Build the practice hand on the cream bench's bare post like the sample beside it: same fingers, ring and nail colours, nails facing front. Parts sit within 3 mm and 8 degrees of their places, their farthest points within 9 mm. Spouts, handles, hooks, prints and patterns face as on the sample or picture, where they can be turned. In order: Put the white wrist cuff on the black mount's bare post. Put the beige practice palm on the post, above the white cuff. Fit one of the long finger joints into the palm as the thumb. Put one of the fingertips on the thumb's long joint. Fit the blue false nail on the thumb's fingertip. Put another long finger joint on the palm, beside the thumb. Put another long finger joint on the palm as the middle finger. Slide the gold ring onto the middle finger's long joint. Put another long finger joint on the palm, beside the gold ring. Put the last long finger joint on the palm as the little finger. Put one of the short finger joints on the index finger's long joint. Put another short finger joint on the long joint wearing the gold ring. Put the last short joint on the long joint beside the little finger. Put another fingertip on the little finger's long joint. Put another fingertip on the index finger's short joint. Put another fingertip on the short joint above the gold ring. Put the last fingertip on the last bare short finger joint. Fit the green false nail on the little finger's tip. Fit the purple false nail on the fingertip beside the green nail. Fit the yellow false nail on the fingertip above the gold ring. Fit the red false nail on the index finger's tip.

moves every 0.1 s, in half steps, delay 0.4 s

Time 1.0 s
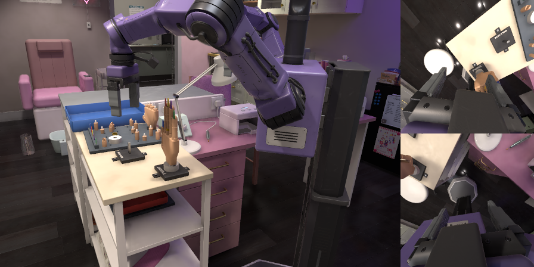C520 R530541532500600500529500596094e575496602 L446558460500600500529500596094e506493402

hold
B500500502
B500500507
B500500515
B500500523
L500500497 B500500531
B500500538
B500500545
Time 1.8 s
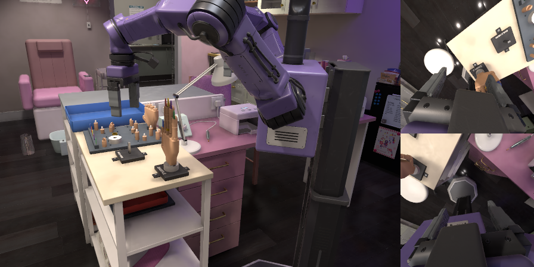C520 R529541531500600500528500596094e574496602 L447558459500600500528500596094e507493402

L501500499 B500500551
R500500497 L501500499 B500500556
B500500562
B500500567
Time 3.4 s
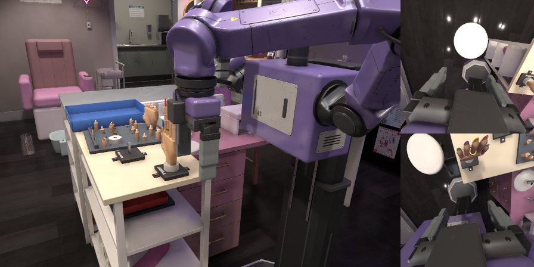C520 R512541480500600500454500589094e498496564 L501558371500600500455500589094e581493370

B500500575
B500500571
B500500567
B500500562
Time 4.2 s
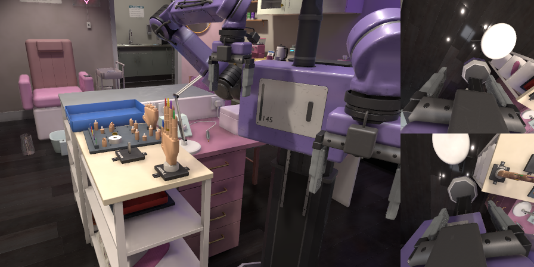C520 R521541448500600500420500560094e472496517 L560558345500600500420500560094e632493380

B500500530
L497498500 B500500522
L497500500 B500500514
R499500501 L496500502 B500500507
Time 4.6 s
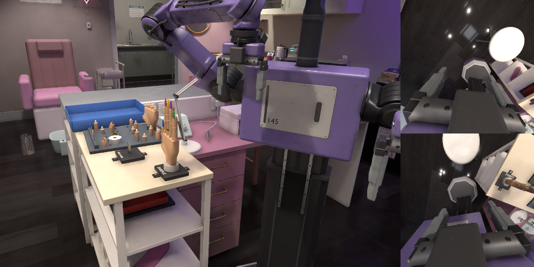C520 R527541439500600500412500548094e468496499 L580558343500600500412500548094e648493389

hold
L497500500 B500500502
B500500503
B500500505
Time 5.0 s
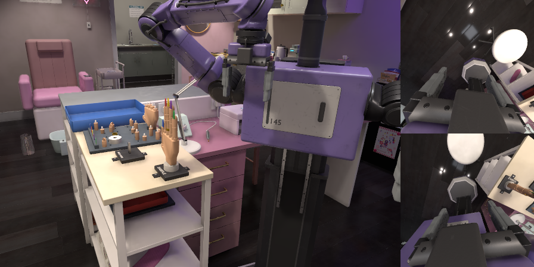C520 R530541436500600500410500543094e467496491 L588558343500600500410500543094e654493394

B500500506
B500500508
B500500509
B500500511
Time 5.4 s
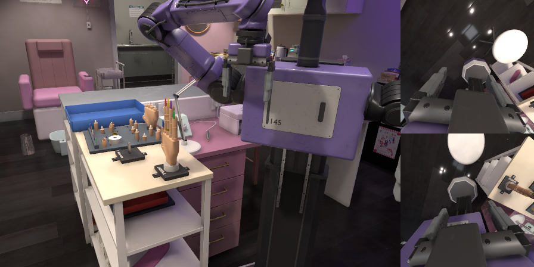C520 R530541435500600500409500542094e467496490 L588558343500600500409500542094e654493394

B500500512
B500500513
B500500514
B500500515
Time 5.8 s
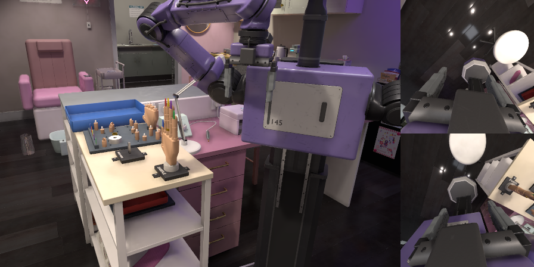C520 R531541434500600500408500540094e467496487 L592558343500600500408500540094e656493396

B500500516
B500500517
B500500517
B500500517
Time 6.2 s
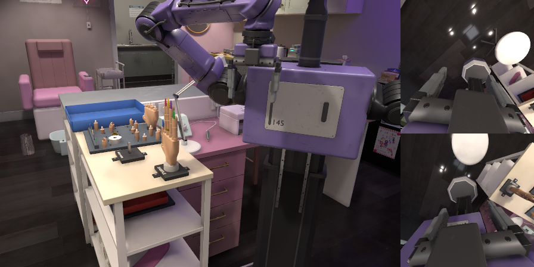C520 R533541432500600500407500536094e467496483 L598558344500600500407500536094e660493398

B500500518
B500500518
B500500518
B500500518
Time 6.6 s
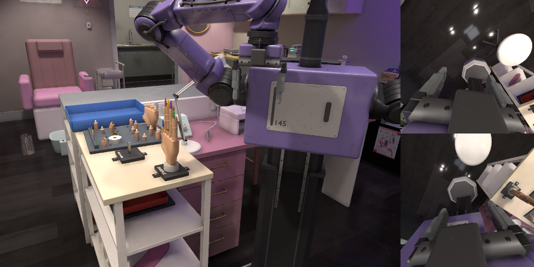C520 R536541429500600500405500531094e467496477 L604558344500600500405500531094e664493402

B500500518
B500500517
B500500517
B500500516
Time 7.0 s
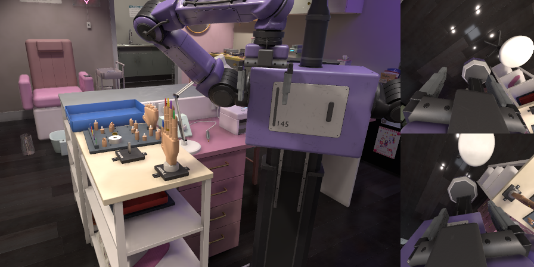C520 R539541427500600500404500526094e467496471 L612558346500600500404500526094e668493406

B500500516
B500500514
B500500514
B500500512
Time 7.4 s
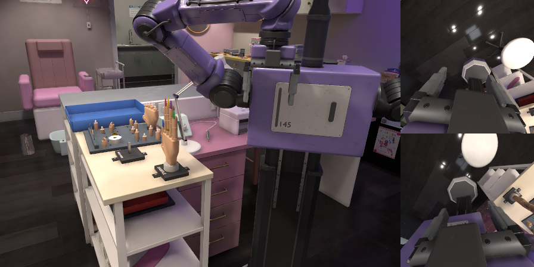C520 R542541425500600500402500521094e468496465 L619558347500600500402500521094e672493411

B500500511
B500500510
B500500509
B500500507
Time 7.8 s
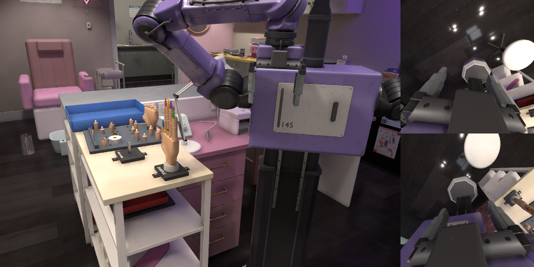C520 R544541423500600500401500517094e469496460 L625558349500600500401500517094e675493415

B500500505
B500500504
hold
hold
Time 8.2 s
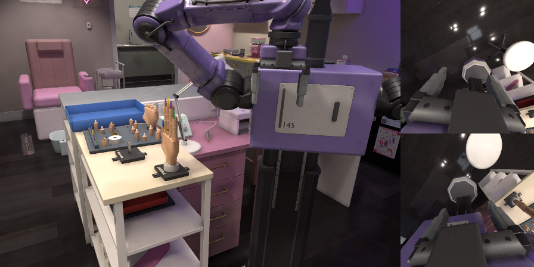C520 R546541422500600500401500514094e470496456 L629558350500600500401500514094e677493417

hold
hold
hold
hold
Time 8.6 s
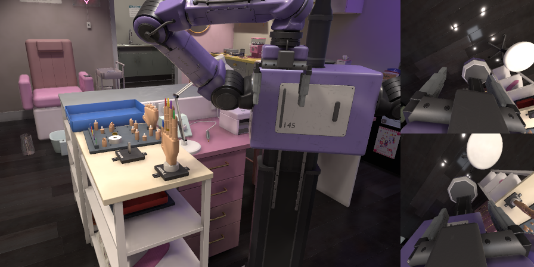C520 R547541421500600500401500513094e470496455 L630558350500600500401500513094e678493419

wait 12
B499500501
B491500510
B476499526
B461498543
L508492515 B450498555
R506496514 B443497561
B441497564
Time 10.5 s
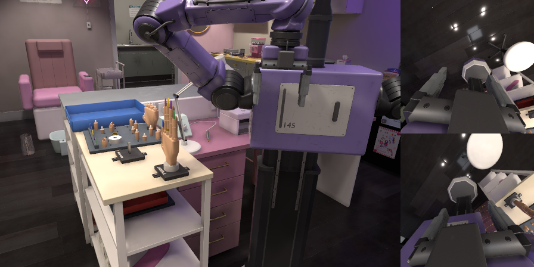C520 R547541421500600500401500513094e471496455 L631558351500600500401500513094e678493420

L497500500 B445497560
B454498551
B466498538
B481499520
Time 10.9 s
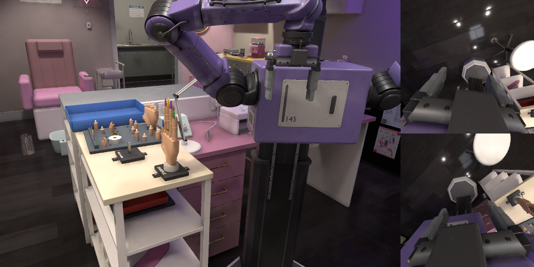C520 R559541437500600500400500498094e477496458 L652558380500600500400500498094e688493455

R500502492 L498504490 B494500502
R498502490 B500500487
B501500476
R496500499 L496500496 B500500464
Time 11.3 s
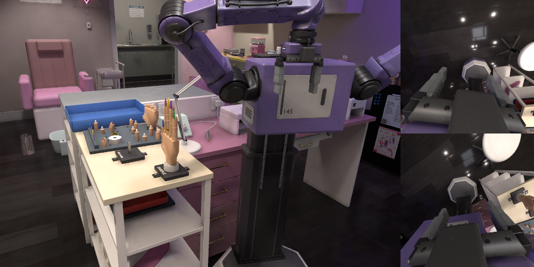C520 R567540454500600500402500482094e484496461 L668558413500600499402500482094e693493492

R496498507 B500500454
B500500444
R497500500 B500500436
L498502496 B500500429
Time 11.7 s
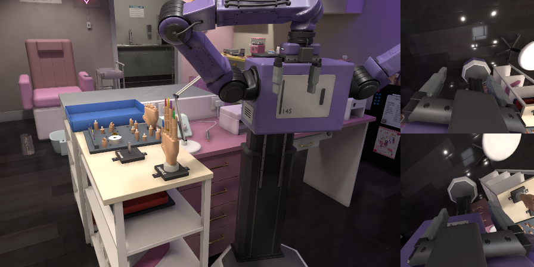C520 R565541455500600500401500484094e482496465 L665559411500600500401500484094e692493491

L497500497 B500500424
B500500422
B500500421
B500500422
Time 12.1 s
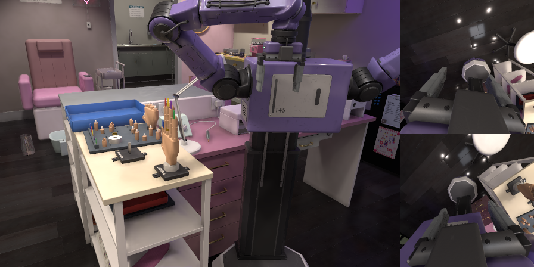C520 R554541460500600500400500500094e474496482 L646558400500600500400500500094e684493474

B500500426
R500500500 B500500431
B500500439
L501500501 B500500447
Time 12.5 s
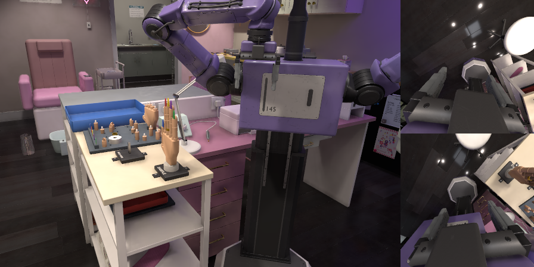C520 R539541468500600500403500523094e467496509 L615558389500600500403500523094e669493452

B500500458
L503500500 B500500468
L504500498 B500500481
R503500497
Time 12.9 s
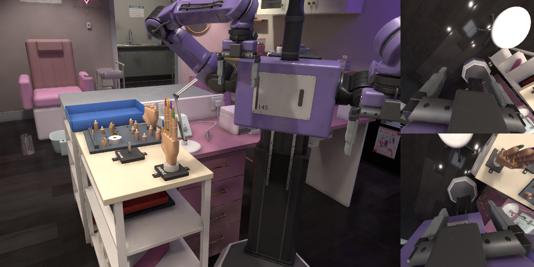C520 R528541478500600500409500542094e466496533 L586558385500600500410500543094e652493436

L506500500
hold
hold
hold
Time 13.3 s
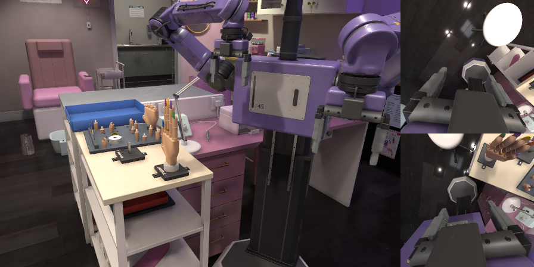C520 R524541484500600500414500551094e467497545 L572558386500600500414500551094e643493430

hold
hold
R500502492499502499500
R494510473494510500500e504496496
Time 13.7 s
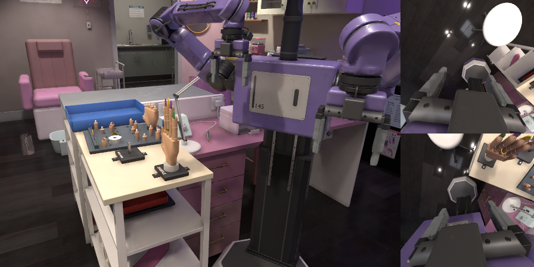C520 R524541484500600500414500551094e467496545 L573558386500600500414500551094e643493430

R485520444490520499500e509490490
R472532414484532499500e513484485
R458544385477544499500e519480479
R438554362470554498500e521476476
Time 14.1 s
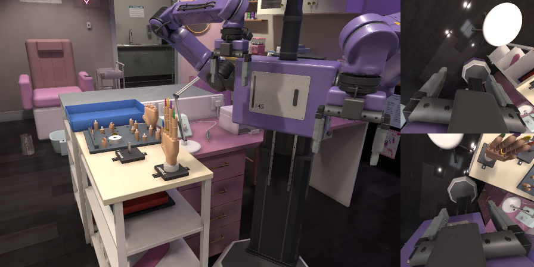C520 R524541484500600500414500551094e467496545 L573558386500600500414500551094e644493430

R414562346463562499500e527474473
R389566339457568500500e530472473
R363564341453572501500e532472473
R341556353448572502500e535472475
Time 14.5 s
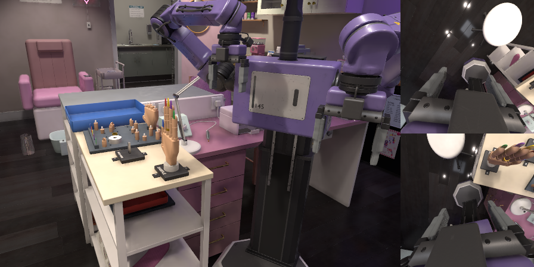C520 R521545472500600493423505563094e469494542 L573558386500600500414500551094e644493430

R325544371446568503500e536472478
R320530396447562506500e536474481
R324514421449554506500e536476484
R339502443455544505500e533478487
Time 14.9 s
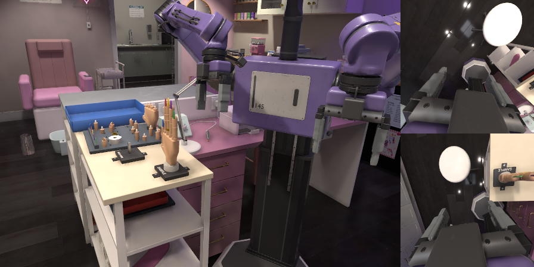C520 R506555448495597474449520584094e473490537 L573558386500600500414500551094e644493430

R363490461461534505500e529480491
R395488476469524505500e522484493
R431488487480516504500e517490496
R463492494489508503500e511494497
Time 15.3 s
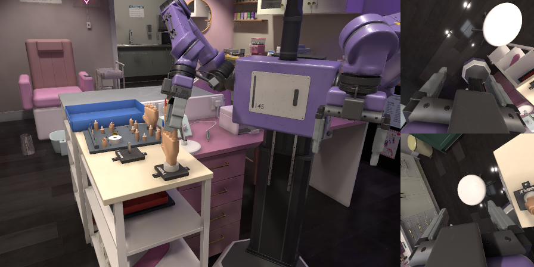C520 R479562429481586453479543588094e478486534 L573558386500600500414500551094e644493430

hold
R493498499
hold
hold
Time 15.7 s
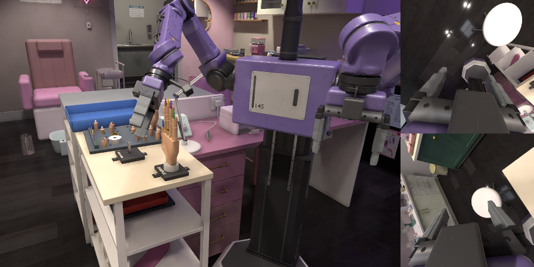C520 R460560424471576442491558581094e482484532 L573558386500600500414500551094e644493430

hold
hold
R492500500499500501500
R472502502498498509500
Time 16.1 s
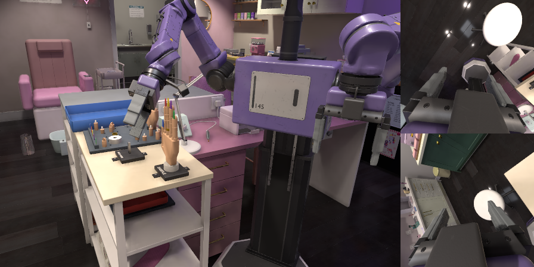C520 R458560424469575441492559580094e483484532 L573558386500600500414500551094e644493430

R438506506494492519500
R403512513495486530500e500500497
R375518526497476540500e498500496
R358526545501468547500e498500496
R353540572510458549500e499502499
R360556606523448547500e499502499
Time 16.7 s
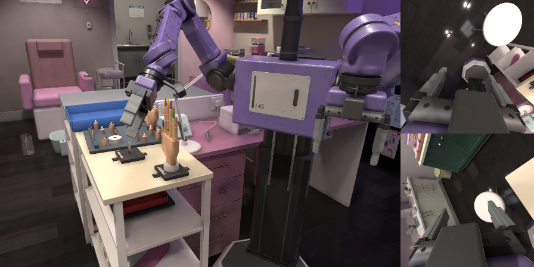C520 R454560424467573440489560579094e482484532 L573558386500600500414500551094e644493430

R375576646539440540500e499502501
R398592690554436529500e497502503
R422604736569436516500e499500504
R448604775581442500500e501498501
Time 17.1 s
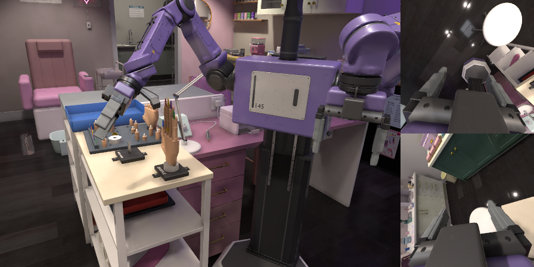C520 R433564429461564434463555575094e482484532 L573558386500600500414500551094e644493430

R471590803589452488500e503496500
R493568812588462479500e504496498
R510542798584472475500e505496497
R521518762574482474500e505498494
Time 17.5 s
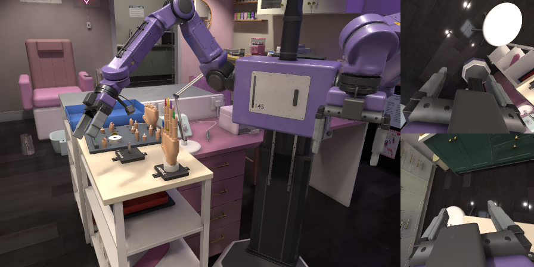C520 R415577455470573438430527566094e481485533 L573558386500600500414500551094e644493430

R524502708559488475500e505500494
R518494642543494482500e502500494
R512494577e501500493
R506496532
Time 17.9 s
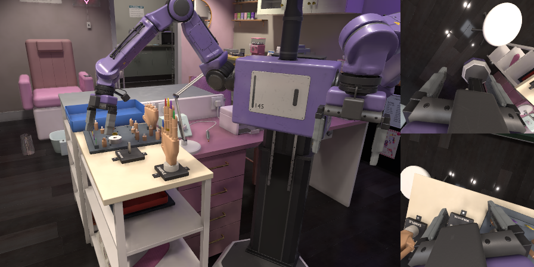C520 R412590502488595472416505555094e481484534 L573558386500600500414500551094e644493430

hold
hold
hold
R500512503500494500469
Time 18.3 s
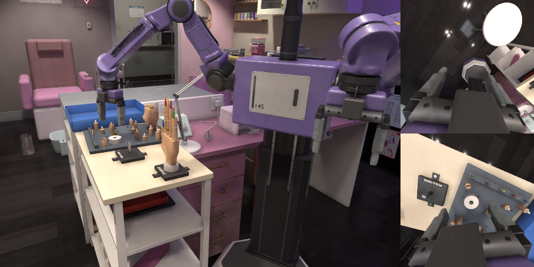C520 R415590530499600498414500551094e482484534 L573558386500600500414500551094e644493430

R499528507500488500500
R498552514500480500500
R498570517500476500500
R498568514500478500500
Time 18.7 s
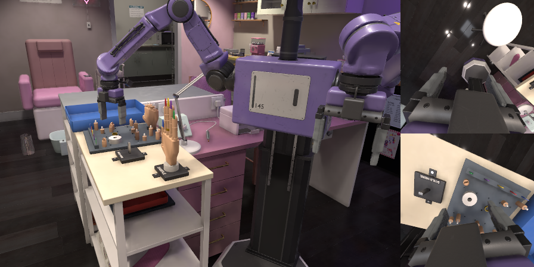C520 R415590531500600500414500551094e482484533 L573558386500600500414500551094e644493430

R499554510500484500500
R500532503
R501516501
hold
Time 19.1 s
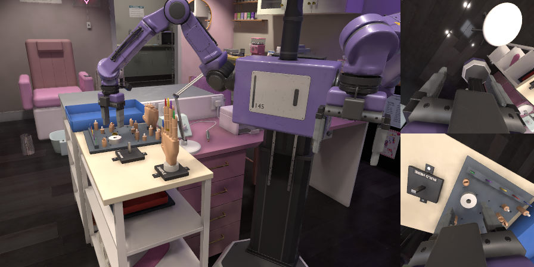C520 R415596533500600500410500543063e478486535 L573558386500600500414500551094e644493430

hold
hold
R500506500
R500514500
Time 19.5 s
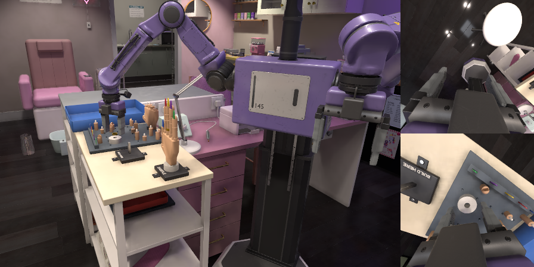C520 R415603534500600500407500537063e475489536 L573558386500600500414500551094e644493430

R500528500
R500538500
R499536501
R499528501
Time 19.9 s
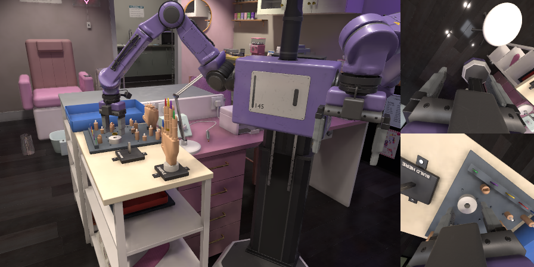C520 R415604534500600500407500537063e474489537 L573558386500600500414500551094e644493430

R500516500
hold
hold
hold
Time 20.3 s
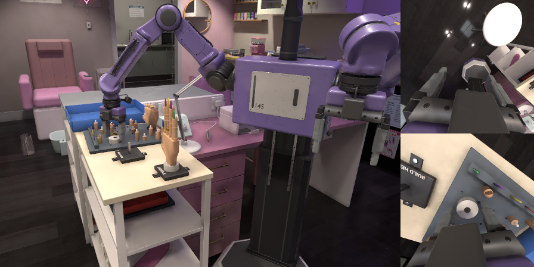C520 R415609534500600500407500537063e472492536 L573558386500600500414500551094e644493430

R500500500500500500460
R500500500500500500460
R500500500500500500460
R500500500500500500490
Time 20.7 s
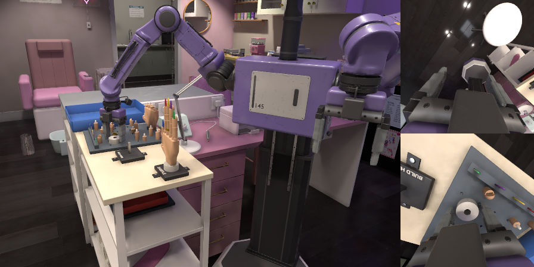C520 R415610534500600500407500537063e471493536 L573558386500600500414500551094e644493430

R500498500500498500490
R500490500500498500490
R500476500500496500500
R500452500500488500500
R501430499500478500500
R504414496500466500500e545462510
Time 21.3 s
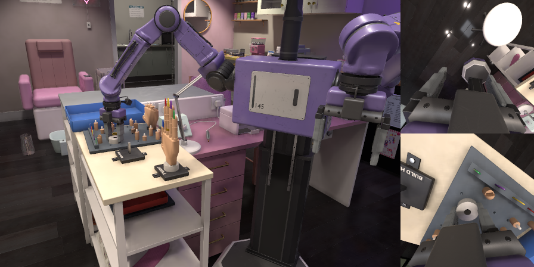C520 R415610534500600500407500537046e471493536 L573558386500600500414500551094e644493430

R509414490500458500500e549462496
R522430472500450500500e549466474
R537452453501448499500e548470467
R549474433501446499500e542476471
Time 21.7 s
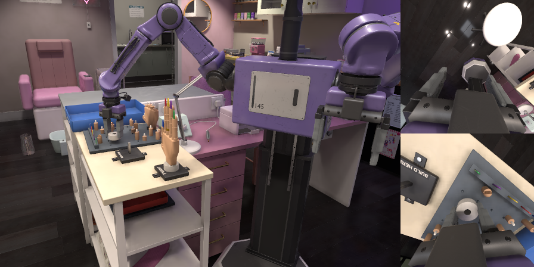C520 R415605534500600500405500532046e474490537 L572558386500600500414500551094e644493430

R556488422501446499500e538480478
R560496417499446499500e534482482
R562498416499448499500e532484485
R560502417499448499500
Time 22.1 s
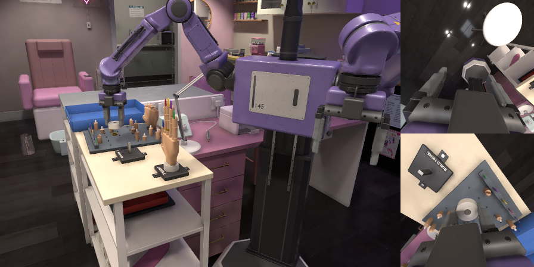C520 R417593531500600500400500507046e482484535 L573558386500600500414500551094e643493430

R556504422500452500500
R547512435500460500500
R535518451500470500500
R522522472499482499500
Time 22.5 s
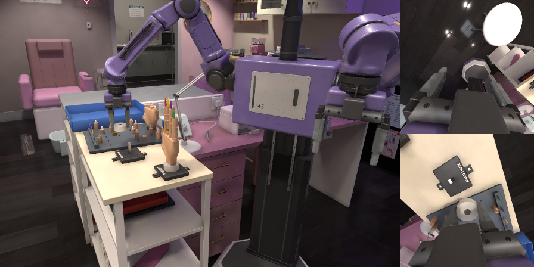C520 R426591518500600500402500478046e488481532 L573558386500600500414500551094e644493430

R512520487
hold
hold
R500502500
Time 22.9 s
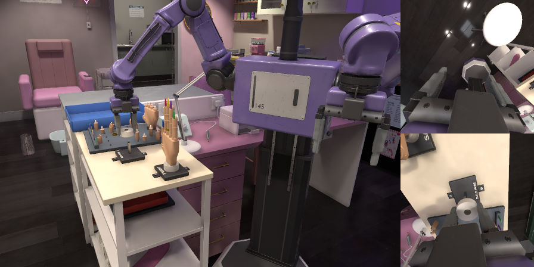C520 R434593507500600501410500456046e490480529 L573558386500600500414500551094e644493430

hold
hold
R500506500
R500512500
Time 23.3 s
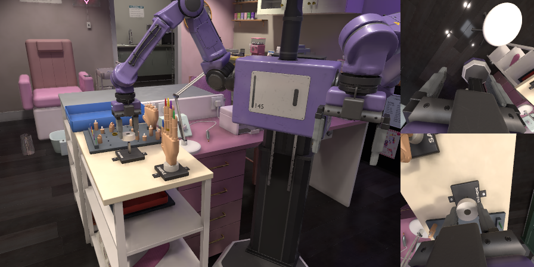C520 R436595505500600500412500452046e489480529 L572558386500600500414500551094e644493430

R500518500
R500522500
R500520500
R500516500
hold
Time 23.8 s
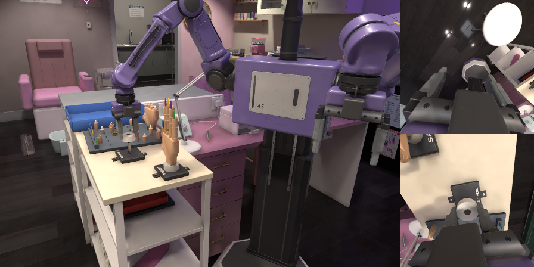C520 R436596505501600500412501452046e489481529 L573558386500600500414500551094e644493430

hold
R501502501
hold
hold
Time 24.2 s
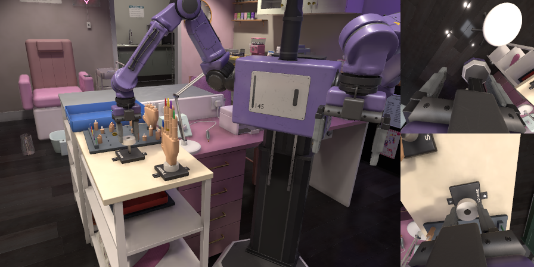C520 R436599505500600500412500452046e487482528 L573558386500600500414500551094e644493430

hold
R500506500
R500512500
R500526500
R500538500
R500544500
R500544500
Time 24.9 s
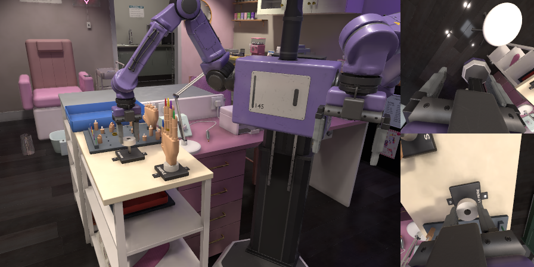C520 R436600505500600500412500452046e486482528 L573558386500600500414500551094e644493430

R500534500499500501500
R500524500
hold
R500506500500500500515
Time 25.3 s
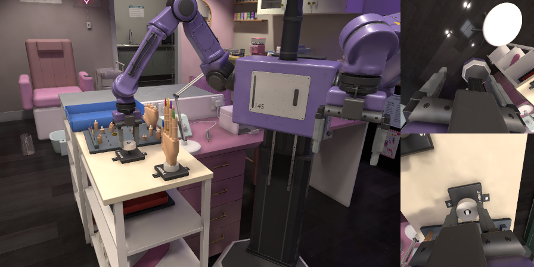C520 R436605505501600500412501452046e483484526 L573558386500600500414500551094e644493430

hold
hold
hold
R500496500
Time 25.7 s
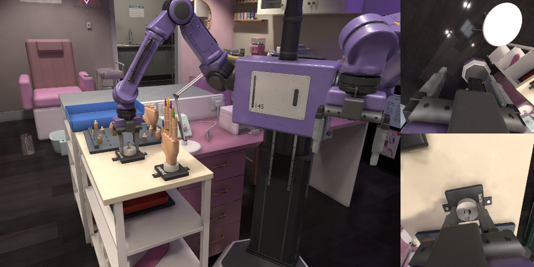C520 R436610505500600500412500452046e481487525 L573558386500600500414500551094e644493430

R501482501
R502464504
R504442520500498500500
R508424539500496500500
